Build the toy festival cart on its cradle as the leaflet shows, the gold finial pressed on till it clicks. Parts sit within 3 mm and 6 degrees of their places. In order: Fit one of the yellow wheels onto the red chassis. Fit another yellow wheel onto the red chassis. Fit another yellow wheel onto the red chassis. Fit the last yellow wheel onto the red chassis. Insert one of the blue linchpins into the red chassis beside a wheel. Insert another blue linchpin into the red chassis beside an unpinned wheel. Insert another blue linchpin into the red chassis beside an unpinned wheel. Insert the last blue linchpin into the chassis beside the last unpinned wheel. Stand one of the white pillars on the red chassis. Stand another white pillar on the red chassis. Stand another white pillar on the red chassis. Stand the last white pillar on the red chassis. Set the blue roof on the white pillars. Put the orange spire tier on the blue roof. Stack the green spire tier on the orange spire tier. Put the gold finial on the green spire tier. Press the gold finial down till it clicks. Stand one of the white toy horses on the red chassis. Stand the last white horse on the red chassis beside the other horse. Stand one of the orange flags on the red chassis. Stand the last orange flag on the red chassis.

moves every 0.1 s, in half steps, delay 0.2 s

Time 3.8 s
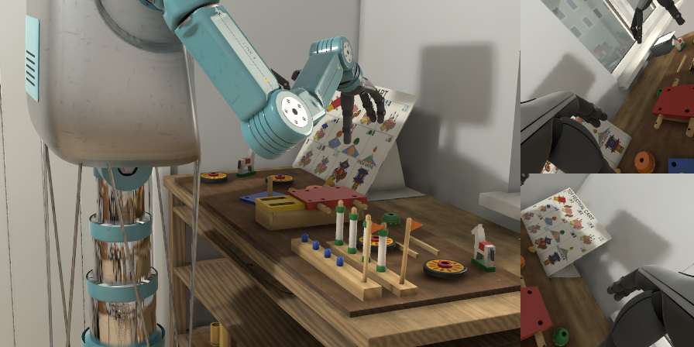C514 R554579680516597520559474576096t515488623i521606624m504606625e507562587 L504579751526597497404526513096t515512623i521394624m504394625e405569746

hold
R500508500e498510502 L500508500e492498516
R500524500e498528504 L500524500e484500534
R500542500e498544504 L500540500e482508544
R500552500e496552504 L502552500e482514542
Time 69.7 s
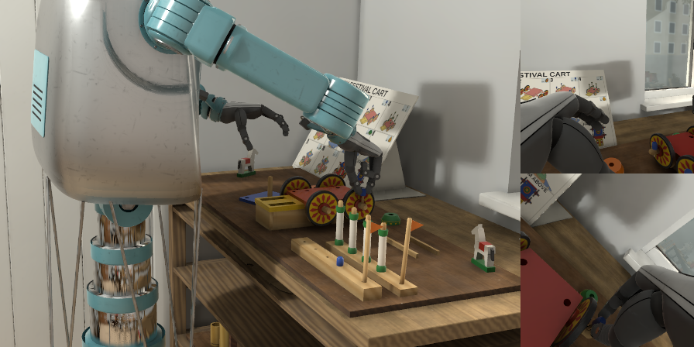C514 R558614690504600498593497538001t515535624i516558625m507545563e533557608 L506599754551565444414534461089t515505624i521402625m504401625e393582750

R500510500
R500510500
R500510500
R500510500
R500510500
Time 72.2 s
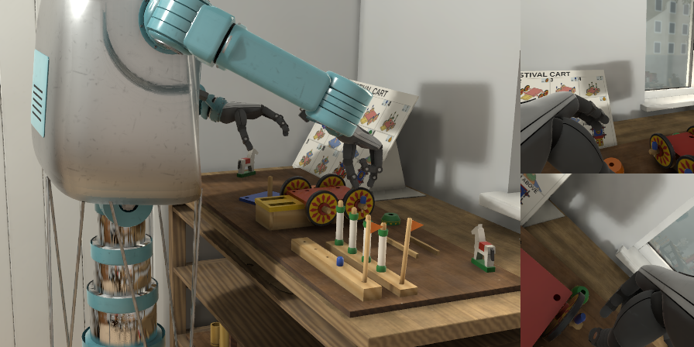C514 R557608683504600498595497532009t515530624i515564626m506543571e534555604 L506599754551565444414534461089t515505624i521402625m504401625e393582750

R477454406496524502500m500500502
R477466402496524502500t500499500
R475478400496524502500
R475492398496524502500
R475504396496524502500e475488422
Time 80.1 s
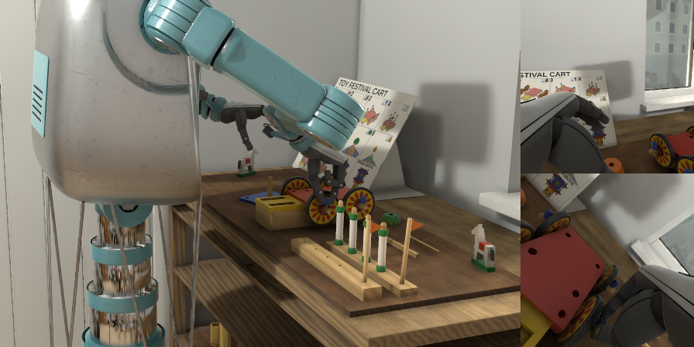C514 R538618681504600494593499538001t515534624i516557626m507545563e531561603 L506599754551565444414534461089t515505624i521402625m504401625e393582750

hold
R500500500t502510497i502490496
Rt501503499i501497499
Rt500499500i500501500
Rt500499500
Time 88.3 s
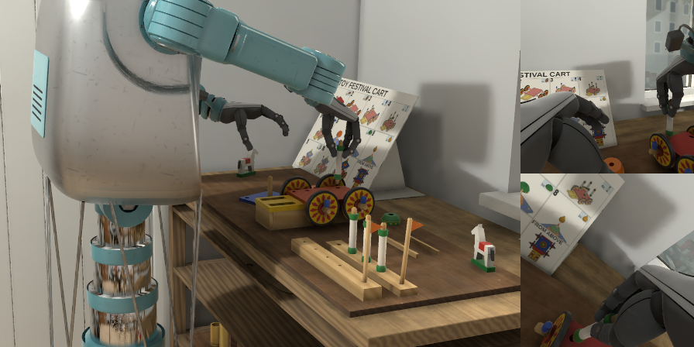C514 R547600720500600500598500521004t516536624i521553625m505557626e527548641 L506599754551565444414534461089t515505624i521402625m504401625e393582750

hold
R498502500498500498500m500494497
R498504502496500494500
R496504504494500492500
R496504502494500492500
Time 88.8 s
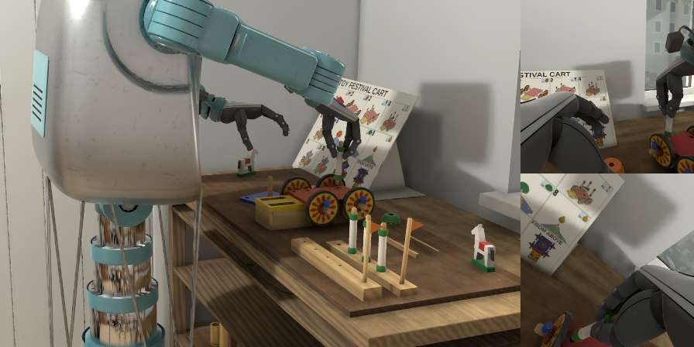C514 R548601720501600500598499521004t516536624i521553625m504556626e527548641 L506599754551565444414534461089t515505624i521402625m504401625e393582750

R498506502
R500510500
R500510500
R500510500t499508497i500497499m501494497
R500510500t499509497
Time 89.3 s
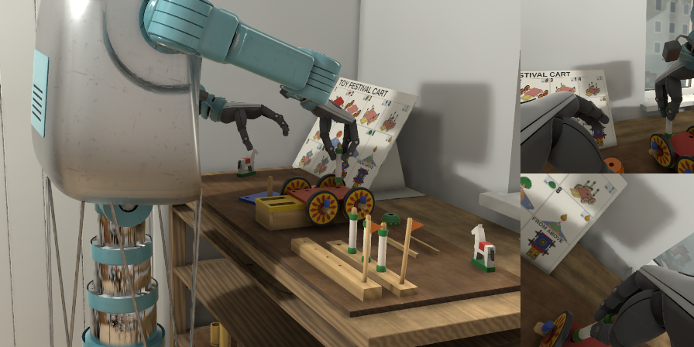C514 R547602721506600496598495521004t516535624i521553625m504556626e525548644 L506599754551565444414534461089t515505624i521402625m504401625e393582750

R500512500
R500510500m500493497
R500508500
R500506500i499496499
hold
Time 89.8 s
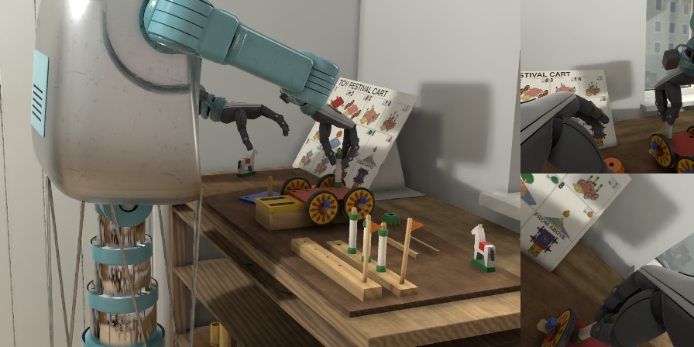C514 R547605721506600496598495521004t516536624i521553625m504556626e524549644 L506599754551565444414534461089t515505624i521402625m504401625e393582750

Rt499510497
hold
Rt499507498i500497499m501494498
Rt500502499i500499499m500498499
Rt500499500i500501500m500501500
Rt500499500i500502500
Rt500498500i500502500m500502500
Rt500498500i500503500m500502500
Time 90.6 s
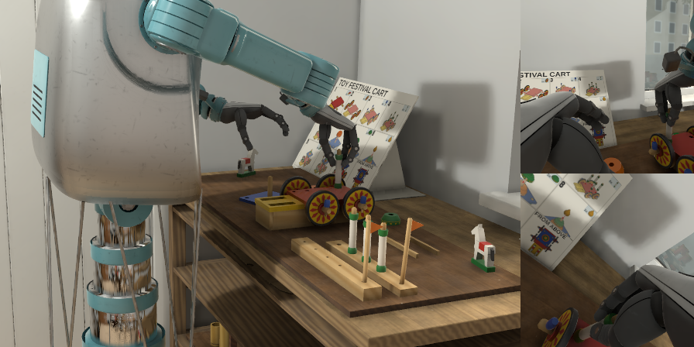C514 R547606721506600496598495521006t516534624i521553625m503557626e524550644 L506599754551565444414534461089t515505624i521402625m504401625e393582750

Rt500494500i500508500m500507499
Rt500493500i500510500m500508499
Rt500496500m500506499
hold
R500496500m501500500
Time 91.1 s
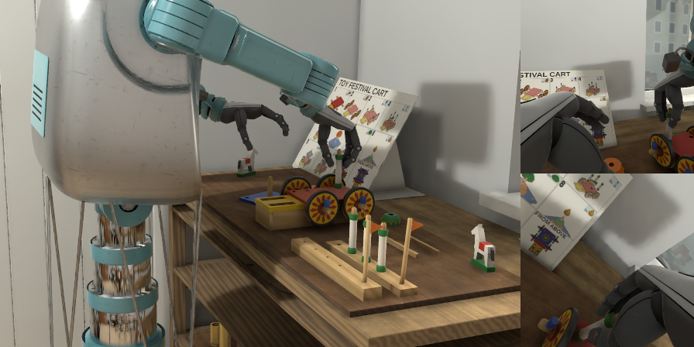C514 R547606721506600496598495521020t516528624i521562625m503565625e524550644 L506599754551565444414534461089t515505624i521402625m504401625e393582750

R500480500t499501500
R500462500
R500448500
R500444494t500498500i500503500m500502500
R500450462500504502500e530478468
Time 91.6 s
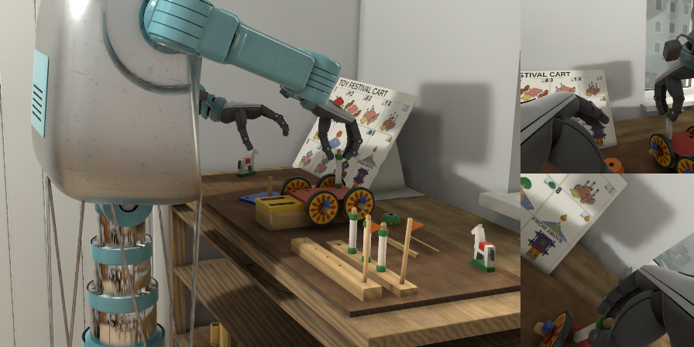C514 R547602721506600496598495521022t515528624i521565625m504566625e525548644 L506599754551565444414534461089t515505624i521402625m504401625e393582750

R501464426500510502500e541488438
R501480400502512502500e541502418
R501492390502514502500e533510406
R499500384500514502500e527512404
R499500384500514502500e521510402
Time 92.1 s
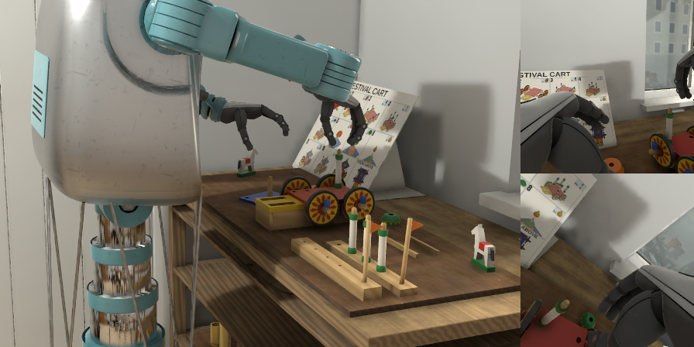C514 R547590705505600498599496515026t515526624i521568625m504568625e533545632 L506599754551565444414534461089t515505624i521402625m504401625e393582750

R499502384500514504500e513510400
R501504384500514504500e505506398
R499510384500512504500e499504398
R499518386500512504500e491504396
R501528388500514502500e483506396
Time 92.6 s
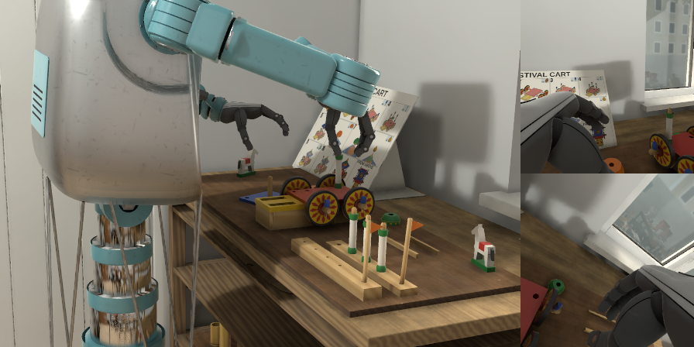C514 R547590674503600499600497503026t515526624i521568625m504568625e538547606 L506599754551565444414534461089t515505624i521402625m504401625e393582750

R501536392500514502500e475504398
R499544398500514502500e467502404
R499546404500512502500e463498412
R499540422500510502500
R500530444500508502500
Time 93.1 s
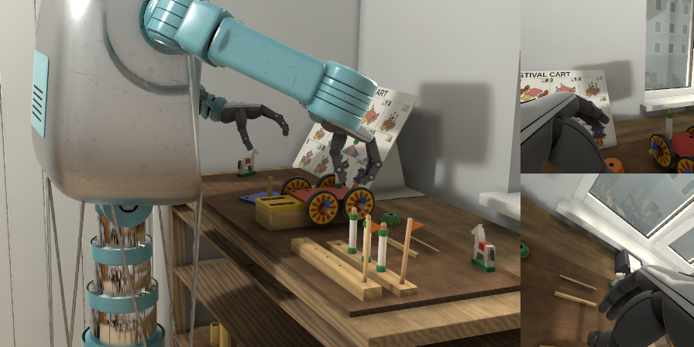C514 R547599646501600500600499491026t515526624i521568625m504568625e532548578 L506599754551565444414534461089t515505624i521402625m504401625e393582750

R500516472
hold
hold
hold
R502516500
R500532500
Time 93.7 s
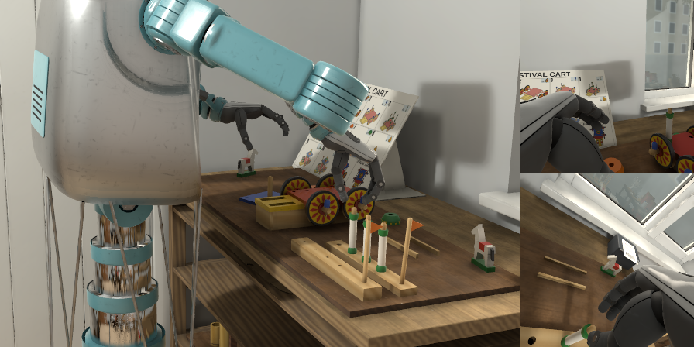C514 R547604636500600500599500486026t515526624i521568625m504568625e527548567 L506599754551565444414534461089t515505624i521402625m504401625e393582750

R500542500
R500544500t500502500i500499500m500498500
R500540500t500504500i500497500m500496500
R500534500m500496500
R500518500t500504500i500497500m500496500
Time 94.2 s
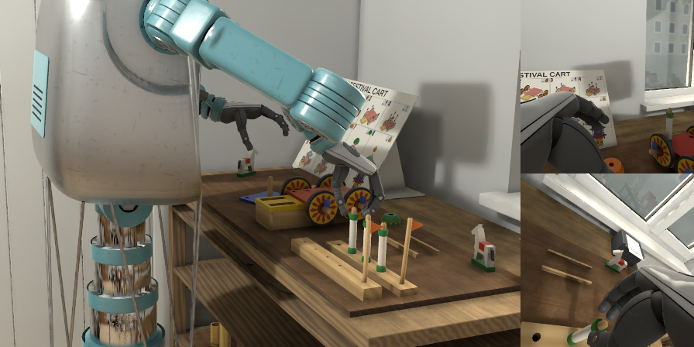C514 R547612636500600500599500486026t515527624i521568625m504567625e526551567 L506599754551565444414534461089t515505624i521402625m504401625e393582750

Rt500503500i500497500m500496500
R500500500t500503500i500497500m500496500
Rt500503500i500497500m500496500
Rt500503500i500496500m500496500
Rt500503500m500495500
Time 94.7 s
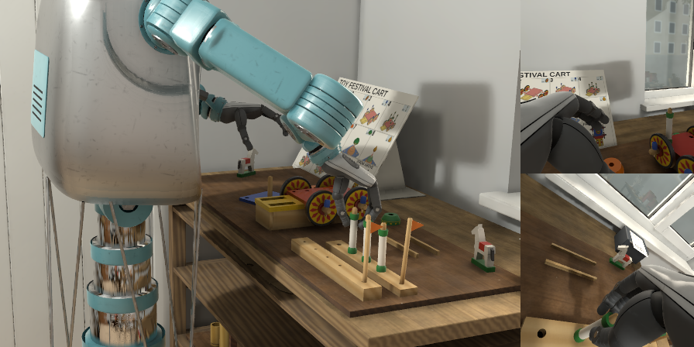C514 R547617636500600500599500486015t515532624i521563625m504561625e525553568 L506599754551565444414534461089t515505624i521402625m504401625e393582750

Rt500503500i500496500m500495500
Rt500498500i500496500m500501500
Ri500496500
Ri500496500
R500496500t500503500i500500499m500498500
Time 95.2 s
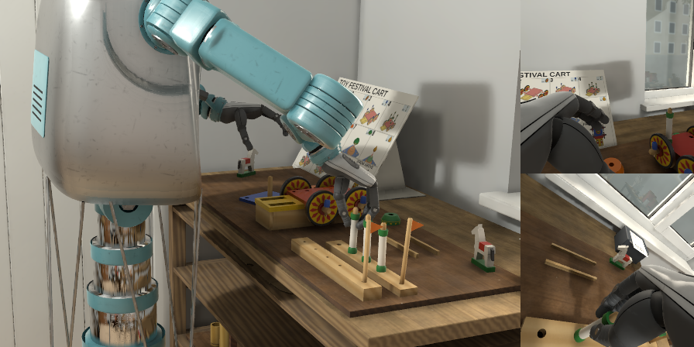C514 R547617636500600500599500486008t515534624i521558625m504557626e525553568 L506599754551565444414534461089t515505624i521402625m504401625e393582750

R500478500t500507499i500499499m500496499e506486498
R500456504e512478500
R504444528500498500500
R508442556500496500500t500505499i500498500m500496499
R509442574500494500500t500506498i500497499m500496498
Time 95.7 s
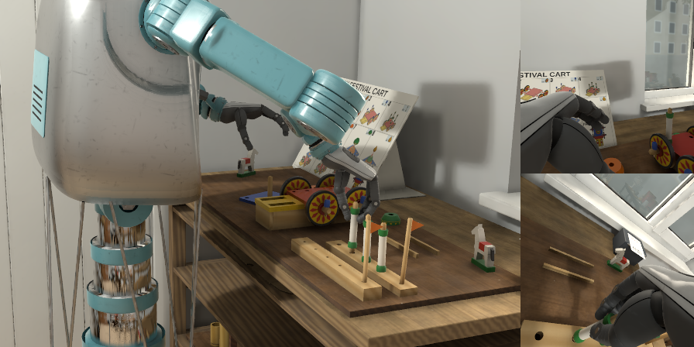C514 R547612636500600500599500486006t516535624i521555624m504557626e526550568 L506599754551565444414534461089t515505624i521402625m504401625e393582750

R507442582500494500500t500507498m500495498
R501450590500494500500t499507498i500497499m500494498
R495464598500494500500e527496598
R491478602500492500500e519498604
R489488604500492500500t499508497m501494497e511502602
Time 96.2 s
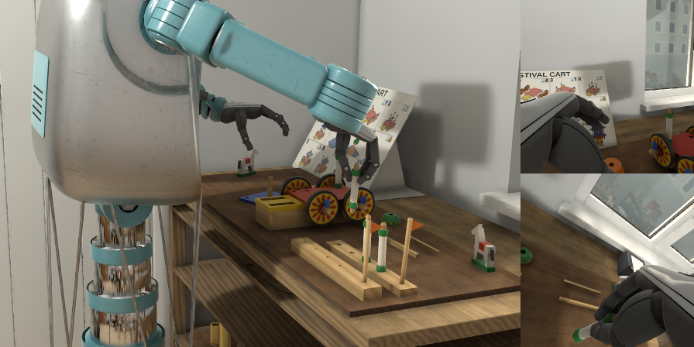C514 R549597655500600500600500491004t516536624i521554624m504557626e534550585 L506599754551565444414534461089t515505624i521402625m504401625e393582750

R485496604500494500500t499509497i499497499e501504602
R485498602500494498500t499510497m501493497e495502598
R489500602502492498500e489498594
R501506600502492500500
R529512582502492500500
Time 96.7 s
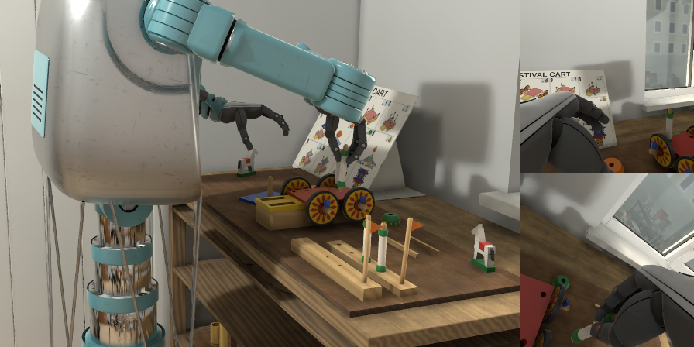C514 R545594683500600499600500497003t516536624i521553624m504557626e536550612 L506599754551565444414534461089t515505624i521402625m504401625e393582750

R552518556502494500500
R552524530502496498500
R538528512502496498500
R520520500
R508508498t498508497i500498499
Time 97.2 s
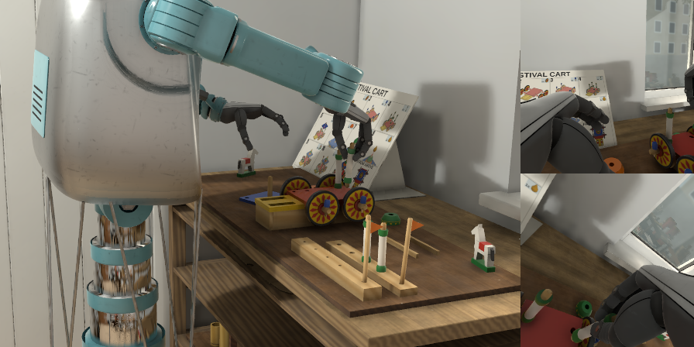C514 R552597701500600499600500503003t516537624i521553624m504557626e533549627 L506599754551565444414534461089t515505624i521402625m504401625e393582750

Rt498506498i500499500m500493497
hold
hold
R500500502496500496500
R498502504492500492500
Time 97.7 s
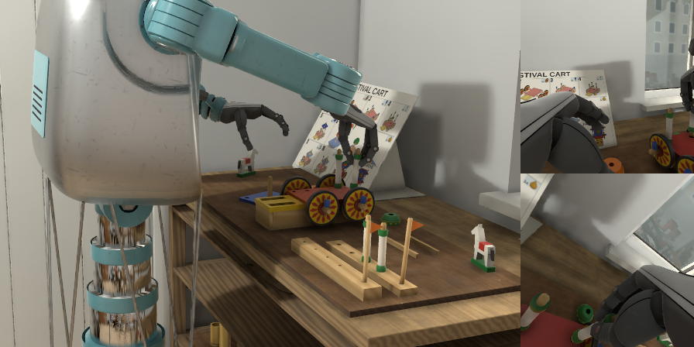C514 R555601702500600500600500504004t516536624i521553624m504557626e533550627 L506599754551565444414534461089t515505624i521402625m504401625e393582750

R498502504490500492500
R496504504490500492500
R498506502
R498508500
R500510500498500500500
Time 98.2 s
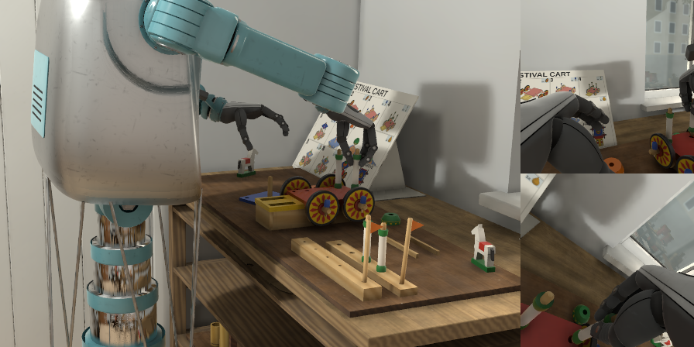C514 R555601702506600494600494504004t516536624i521553625m504557626e531550631 L506599754551565444414534461089t515505624i521402625m504401625e393582750

R500512500
R500512500t497506498e500498502
R500510498
R502508500
R500510500
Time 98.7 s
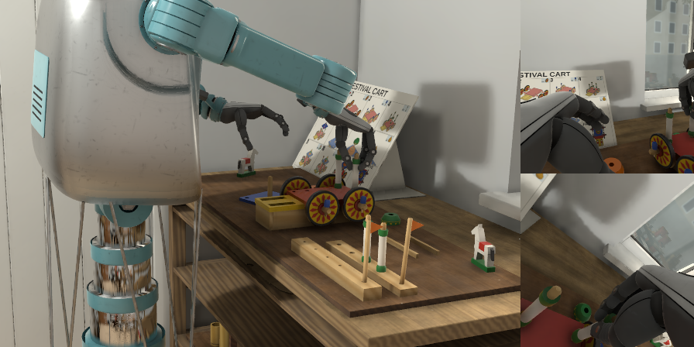C514 R555604702507599492600494504004t516536624i521553624m504557626e531550632 L506599754551565444414534461089t515505624i521402625m504401625e393582750

hold
hold
Rt498505498m501494497
Rt499502500m500498499
Rt500499500i500501500m500501500
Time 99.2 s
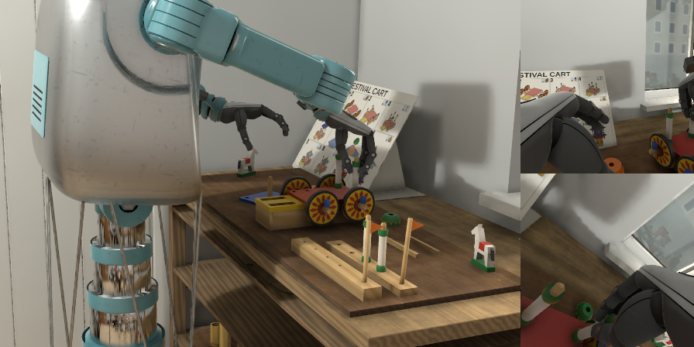C514 R555605702507599492600493504004t515536624i521553624m504557626e531551632 L506599754551565444414534461089t515505624i521402625m504401625e393582750

Rt500499500i500502500m500502500
Rt500498500i500503500m500502500
Rt500498500i500503500m500502500
Rt500494500i500507501m500507500
Rt500494500i500509501m500507499
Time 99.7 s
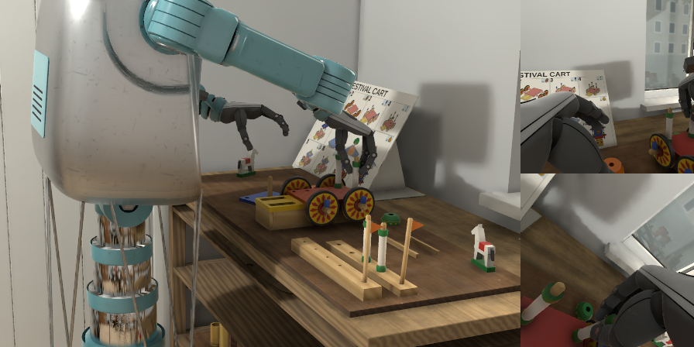C514 R555605702507599492600494504008t515534624i521554624m504559626e531551632 L506599754551565444414534461089t515505624i521402625m504401625e393582750

Rt500496500m500505499
Ri500505500
R500498500
R500482500m501500500
R500462500
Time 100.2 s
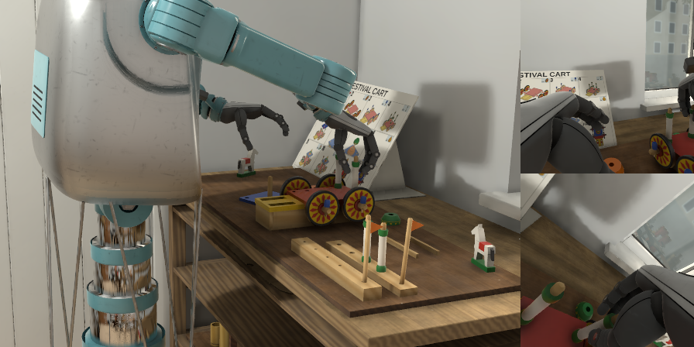C514 R555605702507599492600494504021t515528624i521564625m504566625e531551632 L506599754551565444414534461089t515505624i521402625m504401625e393582750

R500448500
R500444494t500498500i500502500m500501500
R498450466502502502500
R499462432502506502500e527486436
R499480406502506502500e525494414
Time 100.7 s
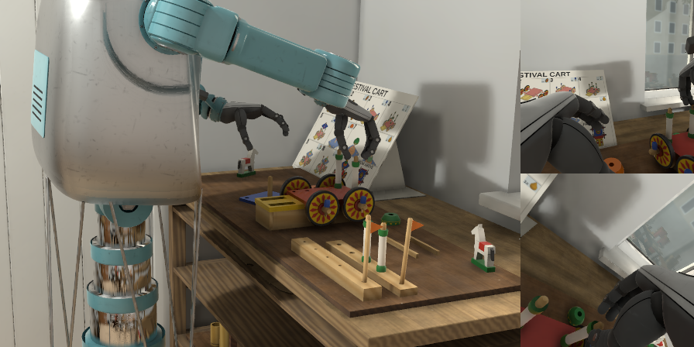C514 R555596702507599492600493504023t515528624i521566625m504566625e533547631 L506599754551565444414534461089t515505624i521402625m504401625e393582750

R497492396502506502500e519502402
R495498392502508504500e511504398
R495502392502508504500e505502396
R497504392502506504500
R497506392502506504500
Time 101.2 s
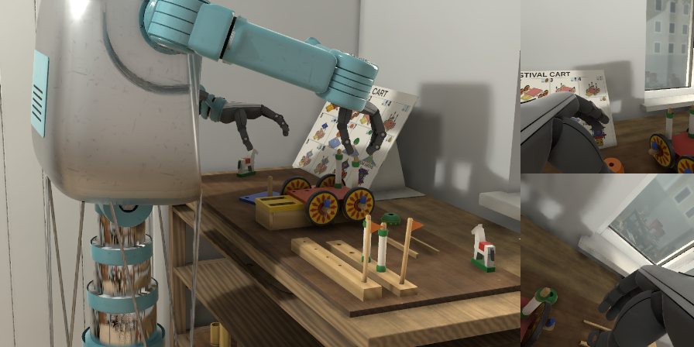C514 R554590678505600495600495499026t515526624i521567625m504567625e538546609 L506599754551565444414534461089t515505624i521402625m504401625e393582750

R497510392502508502500
R497516394502508502500
R495526396502508504500e465490396
R497534400502506504500e459484402
R497542404502506502500e453486410
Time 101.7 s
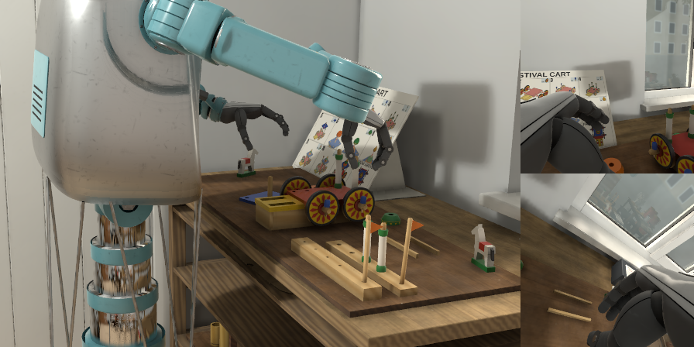C514 R553592650503600498600497493026t515526624i521567625m504567625e534546580 L506599754551565444414534461089t515505624i521402625m504401625e393582750

R497546412502506502500e453486422
R497540430
R498530450500504502500
R498516474
hold
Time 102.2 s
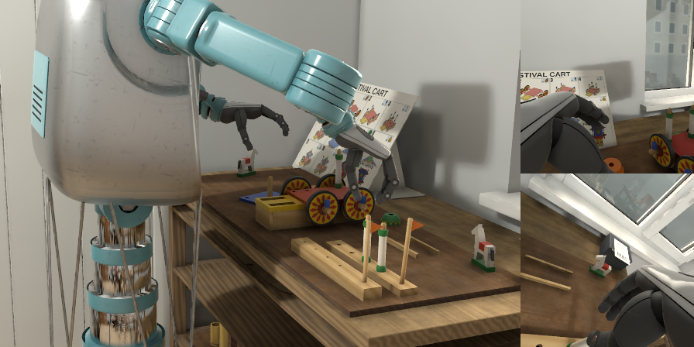C514 R552602626500600500599499488026t515526624i521567625m504567625e523542557 L506599754551565444414534461089t515505624i521402625m504401625e393582750

hold
hold
R502514500
R502532500
R500542500
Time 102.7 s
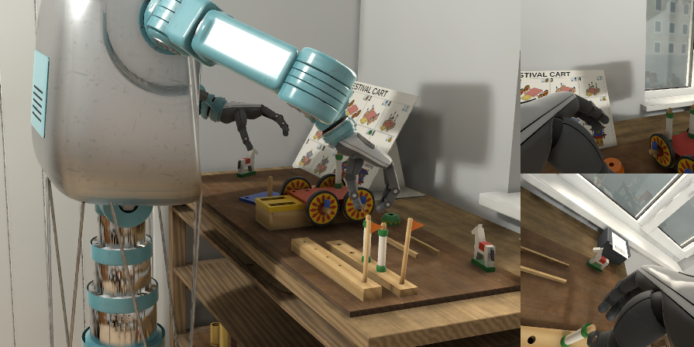C514 R552605623500600500599500486026t515526624i521567625m504567625e521541555 L506599754551565444414534461089t515505624i521402625m504401625e393582750

R500544502502500500500t500503500i500498500m500497500
R500540500t500505500i500496500m500495500
R500534500t500505500m500495500
R500520500t500505500i500496500m500495500
Rt500504500i500496500m500495500
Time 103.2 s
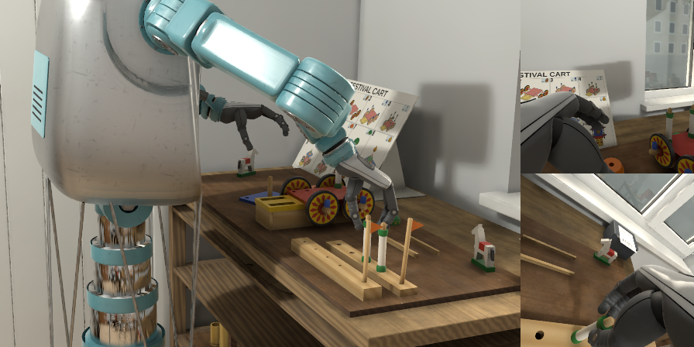C514 R552615623500600500599500486020t515529624i521565625m504564625e520546556 L506599754551565444414534461089t515505624i521402625m504401625e393582750

Rt500504500i500496500m500495500
Rt500504500i500496500m500495500
Rt500504500i500496500m500494500
Rt500499500i500496500m500499499
Rt500499500i500495500m500500499
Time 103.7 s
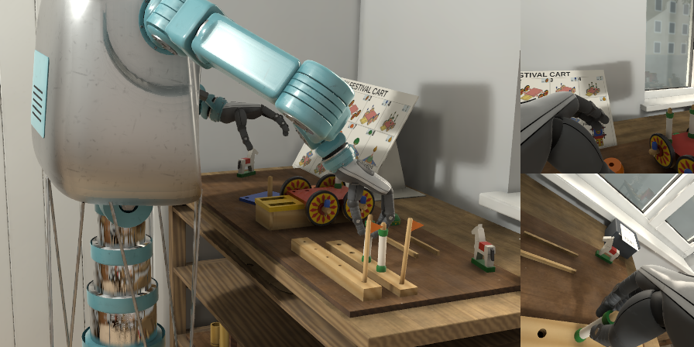C514 R552617623500600500599500486009t515534625i521559625m504557626e520547557 L506599754551565444414534461089t515505624i521402625m504401625e393582750

Rt500504499i500499500m500497499
Rt501510497i500498499m500496499
Rt501513496i500497498m500495498
R500496500t500511497m500496498
R500478500i500496498m500495498
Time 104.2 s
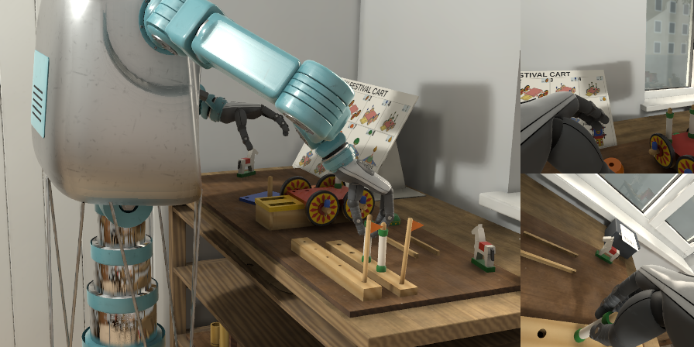C514 R552617623500600500599500486006t516535624i521557625m504556626e520547557 L506599754551565444414534461089t515505624i521402625m504401625e393582750

R498456504
R492446528500494500500t500508498
R486444556500490500500e530496534
R481444576498486500500e542500552
R479442582498484500500
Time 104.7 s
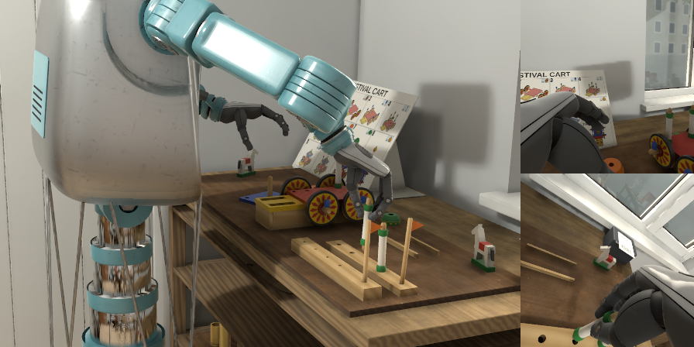C514 R552609625500600501599500488005t516536624i521557625m503556626e521545557 L506599754551565444414534461089t515505624i521402625m504401625e393582750

R479446586500484500500
R477452590500484500500
R477462594500484500500
R475470598500484500500e533504594
R475482600500484500500e525504598
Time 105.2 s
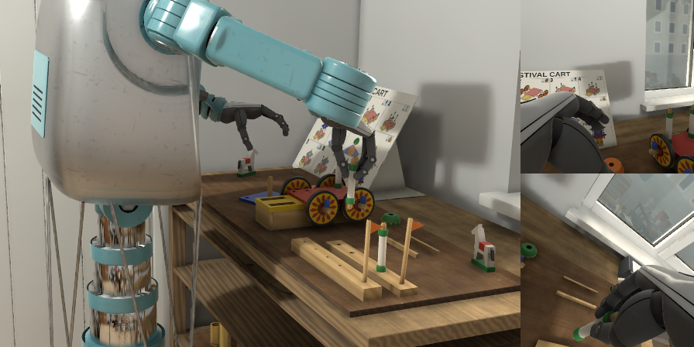C514 R545594650500600500600500503005t516536625i521556625m503556626e531546574 L506599754551565444414534461089t515505624i521402625m504401625e393582750

R475492600500484500500e517506598
R473498602502486500500t499510497i499496499m501494497e509508598
R473498602502486500500t499511497i499495499m501493497
R473498602500484500500t500512496i499494498
R475500602500484500500
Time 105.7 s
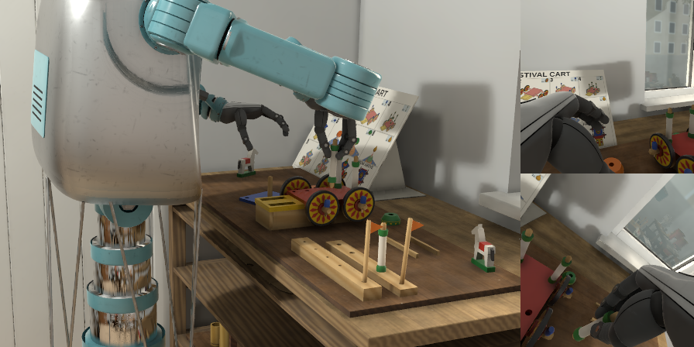C514 R539591676500600500599500517005t516536625i521557625m504556626e537548600 L506599754551565444414534461089t515505624i521402625m504401625e393582750

R475502602502484500500e487496586
R475508600502484500500
R475520592502484500500
R479534578502486500500
R486544550502490500500
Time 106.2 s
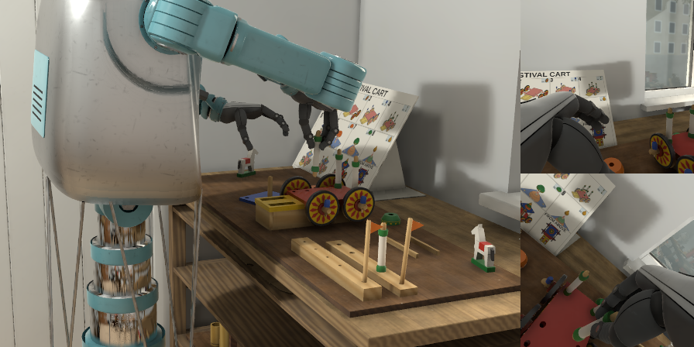C514 R532592703500600499595500531005t516536624i521556625m504555626e534548624 L506599754551565444414534461089t515505624i521402625m504401625e393582750

R494544526502494498500
R498528508
R500510500500498500500t499508498i500497499
hold
hold
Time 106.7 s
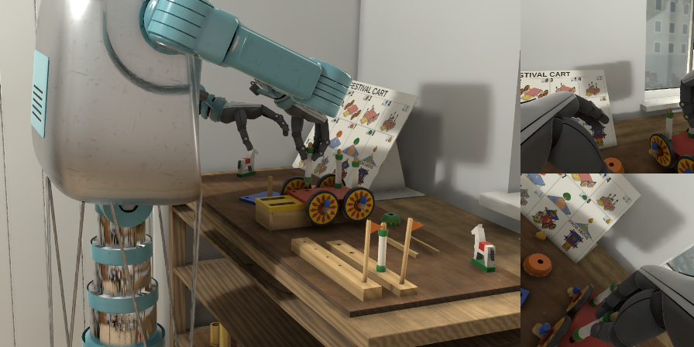C514 R529600713501600500593500537005t516536624i521556625m504555626e529552634 L506599754551565444414534461089t515505624i521402625m504401625e393582750

Rt499509497
R498504500500500494500
R494506500498500490500
R494508500498500492500e498496508
R498510500
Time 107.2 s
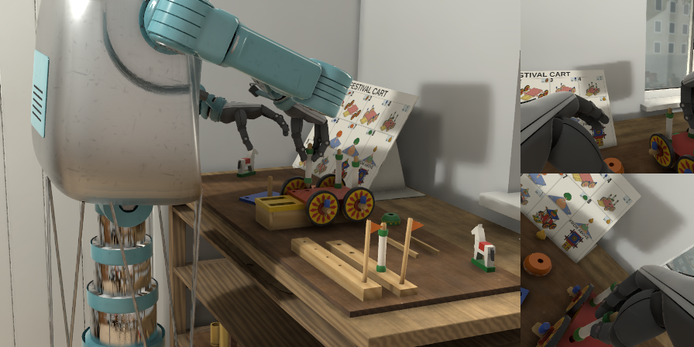C514 R529601713502600500593498538005t516536625i521556625m504555626e529552633 L506599754551565444414534461089t515505624i521402625m504401625e393582750

R502510500
R500510500t499510497
R500510500i500496499
R500512500m501493496
R500510500
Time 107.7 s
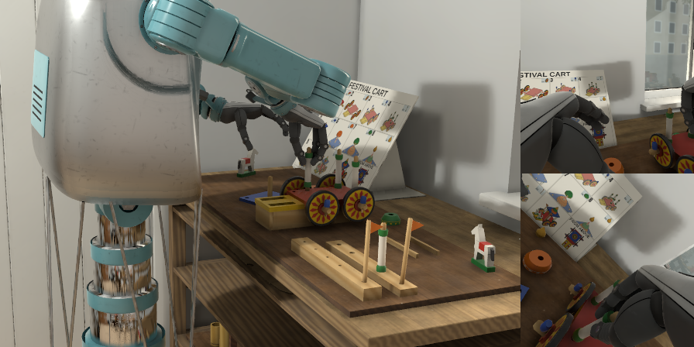C514 R529603712505600499592496538005t516536625i521556625m504555626e528552634 L506599754551565444414534461089t515505624i521402625m504401625e393582750

R500510498t499511496m501492496
hold
hold
Ri499496498
hold
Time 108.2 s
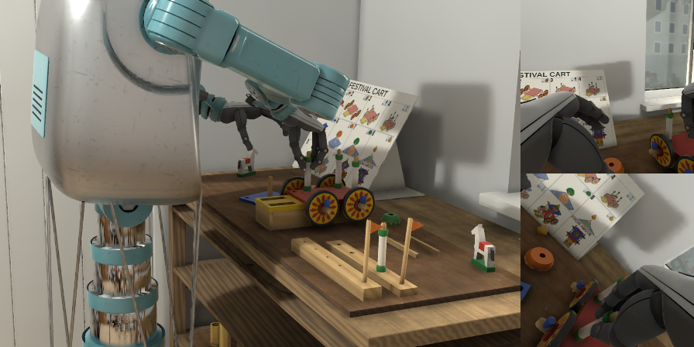C514 R529605712505600499592496538005t516536624i521556625m505555626e528554634 L506599754551565444414534461089t515505624i521402625m504401625e393582750

Rt499509497i499497499m500494497
Rt500503499i500499500m500498499
Rt500499500i501500500m500501500
Rt500499500i501501500m500501500
Rt500498500i500502500m500502500
Rt500498500i500503500m500502500
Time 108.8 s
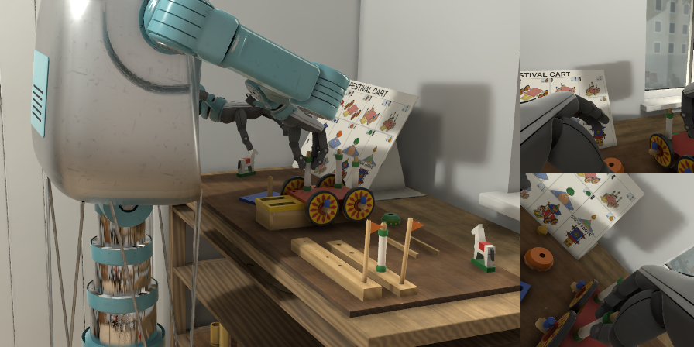C514 R529605712505600499592496538007t516534624i522557625m504556626e528554634 L506599754551565444414534461089t515505624i521402625m504401625e393582750

Rt500494500i500506500m500508500
Rt500494500i500507501m500508500
Rt500496500
Ri499503500
hold
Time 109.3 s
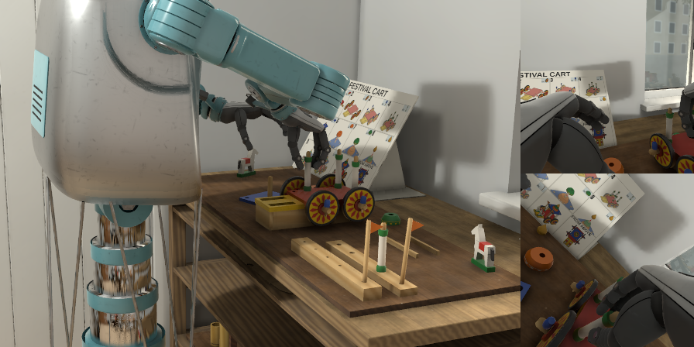C514 R529605712505600499592496538021t516528625i522564626m504564626e528554634 L506599754551565444414534461089t515505624i521402625m504401625e393582750

hold
R500498500
R500482500
R500462500
R500448500
R504444496500502500500
R520460466500508500500e522478474
